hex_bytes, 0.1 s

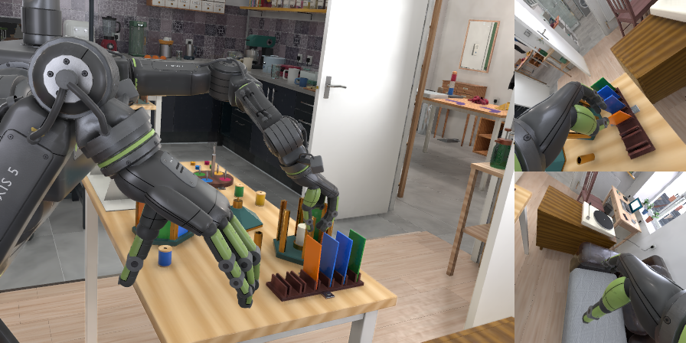R -46 254 442, 0 100 0, 100 0 4, 96, tips 15 -12 123, 21 106 124, 4 106 125, -13 107 122, -28 104 102. L 172 405 989, -1 100 0, -89 -1 -46, 14, tips 15 -32 124, 23 -62 125, 6 -61 125, -10 -40 66, -22 -39 60. Base. Camera 1356, 3 29 96, 99 -10 0

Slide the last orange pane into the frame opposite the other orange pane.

800800800800800800000800800800800800800800800800800800800800800800804802808800800800DA0800800800800800800800800800800800800800800800800800800
